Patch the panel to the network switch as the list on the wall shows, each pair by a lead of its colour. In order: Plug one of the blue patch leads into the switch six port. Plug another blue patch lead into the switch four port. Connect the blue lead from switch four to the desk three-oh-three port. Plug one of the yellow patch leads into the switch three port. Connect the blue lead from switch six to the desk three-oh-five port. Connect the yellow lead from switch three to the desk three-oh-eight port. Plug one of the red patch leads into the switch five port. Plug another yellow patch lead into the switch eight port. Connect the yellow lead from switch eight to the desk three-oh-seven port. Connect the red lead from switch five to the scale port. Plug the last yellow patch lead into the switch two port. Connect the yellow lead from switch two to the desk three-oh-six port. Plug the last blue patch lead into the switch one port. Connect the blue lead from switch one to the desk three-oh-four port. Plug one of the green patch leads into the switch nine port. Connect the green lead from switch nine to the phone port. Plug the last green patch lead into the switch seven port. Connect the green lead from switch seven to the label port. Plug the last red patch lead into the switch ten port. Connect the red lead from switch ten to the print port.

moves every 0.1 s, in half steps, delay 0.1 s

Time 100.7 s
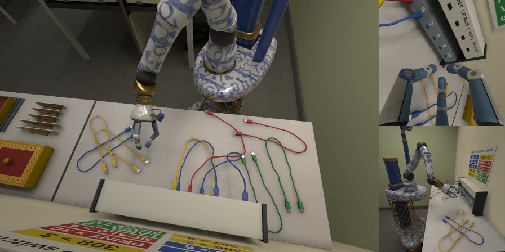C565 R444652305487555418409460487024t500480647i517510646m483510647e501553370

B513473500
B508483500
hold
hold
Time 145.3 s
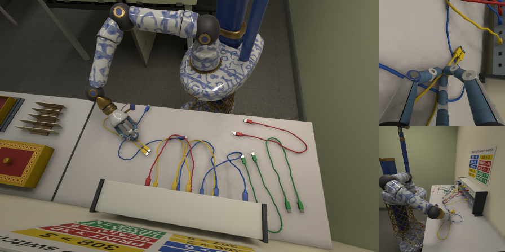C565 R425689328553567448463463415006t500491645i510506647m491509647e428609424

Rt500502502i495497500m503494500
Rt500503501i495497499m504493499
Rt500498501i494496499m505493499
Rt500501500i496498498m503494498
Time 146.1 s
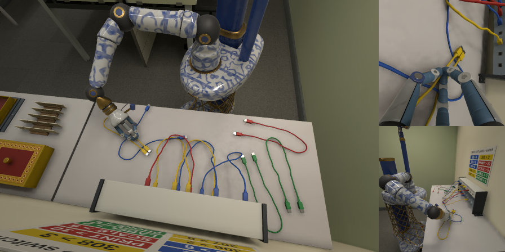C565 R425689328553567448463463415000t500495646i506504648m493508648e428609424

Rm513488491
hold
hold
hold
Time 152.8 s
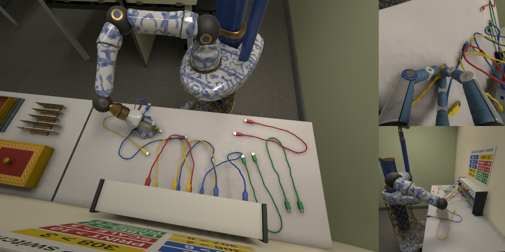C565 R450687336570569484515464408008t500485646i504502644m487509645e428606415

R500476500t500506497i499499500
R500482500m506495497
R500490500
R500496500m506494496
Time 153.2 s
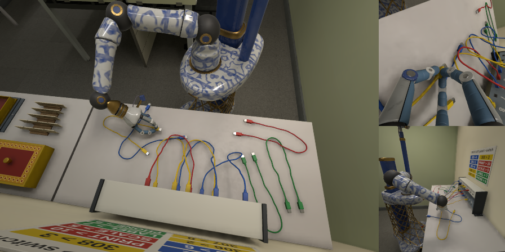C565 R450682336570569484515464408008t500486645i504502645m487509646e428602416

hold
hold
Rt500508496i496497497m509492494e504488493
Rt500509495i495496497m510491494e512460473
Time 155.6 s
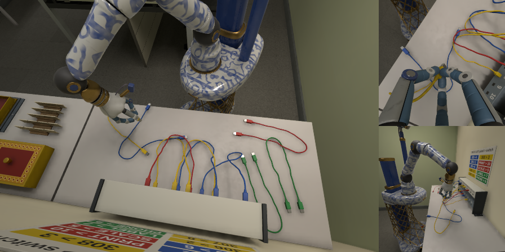C565 R436643331532594506493508401006t500486644i504501644m487508645e473556379

R461398482505516524500
R461402482502518524500
R461400482501518525500
R461400482499518524500
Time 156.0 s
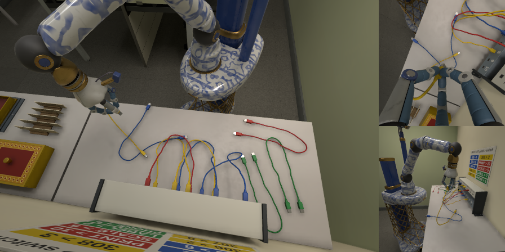C565 R427620327514599505478508403006t500486645i504501644m487508645e477553380

R461402482496518521500
R460402481492518520500t499515492i496496497m515485488
R460404484489518520500
R464402485488520521500
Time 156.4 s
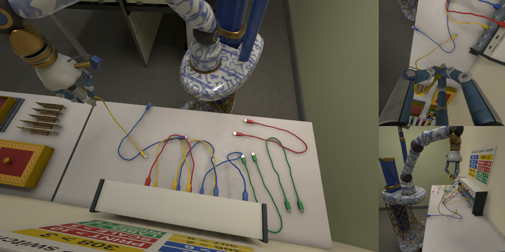C565 R418598323499600499464498407006t500486645i504501644m487508645e477554378

R467398485485520519500
R479396488481520517500t499514492
R494396492478520517500t499514492m515484488
R518398498475520515500t499515492
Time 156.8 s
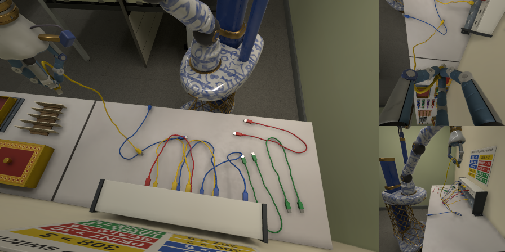C565 R413577320485598488452482414006t500486645i504501644m487508645e473557376

R544408503473518510500t499515492
R568420510476516508500t499514492
R587438519479514505500
R597456521480510503500t499512494i498498499m513485490
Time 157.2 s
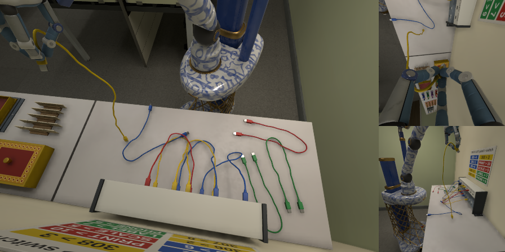C565 R427557321474592472442462428006t500486645i504501644m487508645e489544389

R604470522484506502500t499510495i499499499m511488492
R605484520487506499500t499512493i498498498m512486490
R606496516487506499500t499515492i496497497m514485489
R606508513487506499500t499515492i495496497m515485488
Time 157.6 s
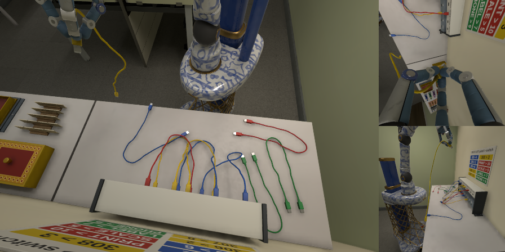C565 R448552325472589464439454435006t500486645i504501644m487508645e503538404

R606522508487506496500t499515492
R602540498486504495500t499514492
R595554491486504495500
R585566487487504496500
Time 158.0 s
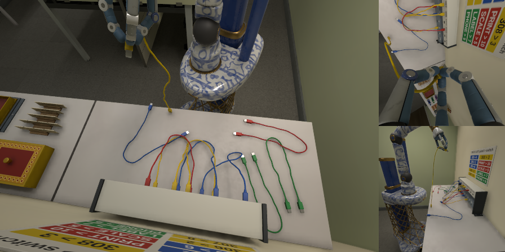C565 R471559325471584455436448443006t500486645i504501644m487508645e513537422

R573576482489504495500
R566582477489504495500
R560586475489502495500
R556590473490502493500
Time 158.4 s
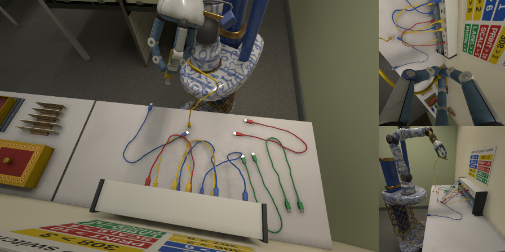C565 R487576320471581448433445451006t500486645i504501644m487508645e518539432

R552592472490502493500
R553592471490502493500e494496489
R553592471491502495500e492494479
R553594471491500495500t499514492i496497497m515484487
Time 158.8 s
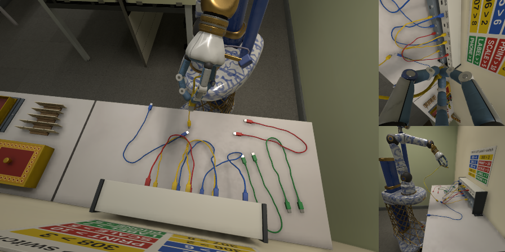C565 R499597314473577443430444457006t500486645i504501644m487508645e519539432

R552594469489502495500
R550592471489502495500
R552592472490502493500
R553594471491502492500
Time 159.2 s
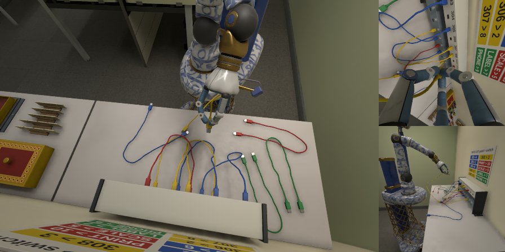C565 R511617308474574437427443463006t500486645i504501644m487508645e520537423

R550594471491500492500
R552592469490500490500
R553592465487500490500
R549584464487500490500
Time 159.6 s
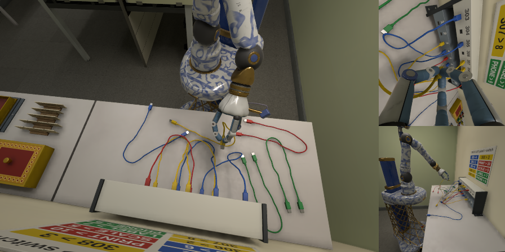C565 R523638302478571433423445467006t500486645i504501644m487508645e509538400

R539578462489502492500e418578349
R527566457486502492500e376622340
R513554449483502486500e371648363
R503544442480504483500e396650397
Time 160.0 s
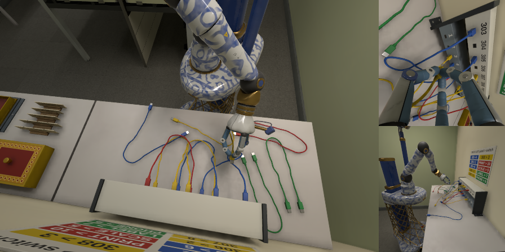C565 R531654293482566427419448473006t500486645i504501644m487508645e490555368

R493540435480504483500e419638431
R486536434481504485500e438618457
R485536438483502486500t500512495i486493490m516491491e451602473
R486538445486500489500e460592481
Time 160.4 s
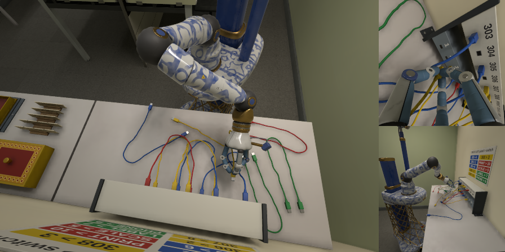C565 R531662280488557419413455481006t500486645i504501644m487508645e471584351

R486542456491500495500e470584485
R487544468496502499500e479578488
R490538476e483570492
R494526486t500508496i492495494m511492493e487552496
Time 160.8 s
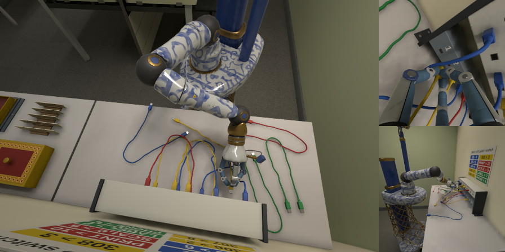C565 R530670271491553416411458484005t500487645i502501643m488509645e465602348

R497512494i492495495m511492494
hold
hold
hold
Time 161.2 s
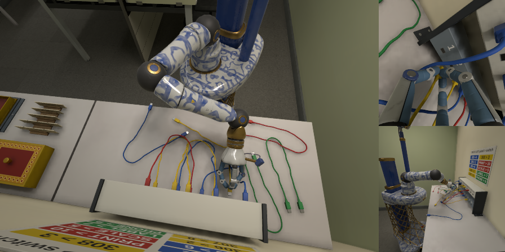C565 R529673270490553416411458484005t500487645i502501644m487509646e464609347

R486504506e479518510
R475510515e465534519
R473510516e466526520
R479508513e476510516
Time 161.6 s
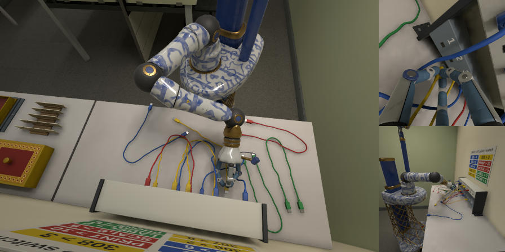C565 R525674272490553416411458484005t500487645i502501644m487509646e460613349

R487504507e490500507
hold
hold
hold
R493500507e490508507
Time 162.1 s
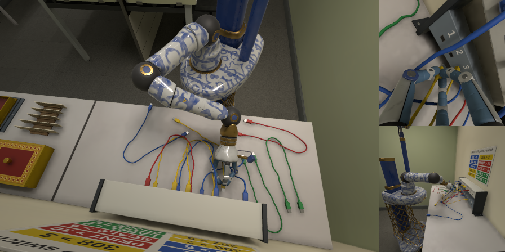C565 R523675273490553416411458484005t500487645i502501644m487509646e457614351

R488500513e482518513
R488498513e480522515
R492500511e482518513
R494500506
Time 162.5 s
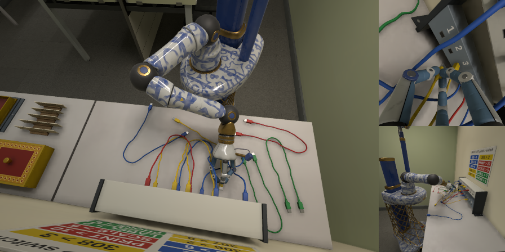C565 R521675276490553416411458484005t500486645i502501644m487509646e453618354

hold
hold
R504500493
R505500486
